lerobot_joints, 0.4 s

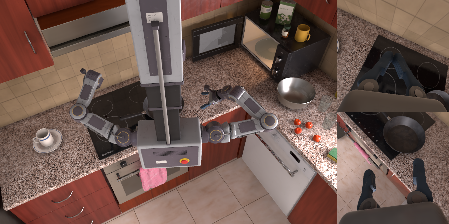R joints 145 89 60 137 54 -27 68, 316 -197 253, 32 69 -65, 94 -14 32, 72. L joints 127 66 75 93 84 27 145, 472 468 291, 60 46 -66, 59 -81 -2, 0. Torso joints 592. Base. Camera -817 -52 1536, 64 3 -77, -2 -100 -6
{"right_j1.pos": 145.3, "right_j2.pos": 88.9, "right_j3.pos": 60.4, "right_j4.pos": 137.3, "right_j5.pos": 53.6, "right_j6.pos": -27.4, "right_j7.pos": 68.4, "right_grip.pos": 100, "left_j1.pos": 127.1, "left_j2.pos": 65.7, "left_j3.pos": 75.1, "left_j4.pos": 92.5, "left_j5.pos": 83.6, "left_j6.pos": 27.1, "left_j7.pos": 145.1, "left_grip.pos": 0, "t1.pos": 591.7, "forward.pos": 0.0, "left.pos": 0.0, "turn_left.pos": 0.0}

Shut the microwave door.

{"right_j1.pos": 145.4, "right_j2.pos": 88.7, "right_j3.pos": 60.5, "right_j4.pos": 136.7, "right_j5.pos": 54.0, "right_j6.pos": -27.8, "right_j7.pos": 67.8, "right_grip.pos": 100, "left_j1.pos": 126.9, "left_j2.pos": 65.4, "left_j3.pos": 75.1, "left_j4.pos": 92.6, "left_j5.pos": 83.4, "left_j6.pos": 27.0, "left_j7.pos": 145.5, "left_grip.pos": 0, "t1.pos": 591.7, "forward.pos": 8.6, "left.pos": -22.5, "turn_left.pos": -2.1}
